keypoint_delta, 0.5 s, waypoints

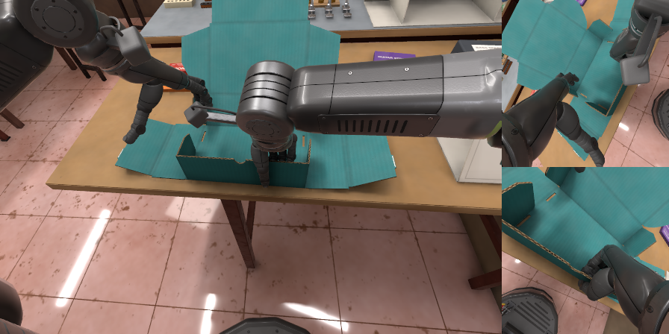R -4 404 271, -4 95 -31, 12 31 94, 0, tips 14 32 122, 20 45 124, 3 46 123, -13 45 121, -27 49 110. L -165 299 322, -14 97 -20, -60 -25 -76, 96, tips 15 36 106, 21 -130 107, 4 -130 108, -12 -131 104, -31 -125 83. Base. Head 21 41. Camera 1202, -7 80 59, 100 8 0

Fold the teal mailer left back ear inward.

R501504502499497493499498492t502521493i498476485m502490494r502496498l500500500 L451504498498533575561482512t500500500i501500499r500501500l500500500 B500500500 E499500
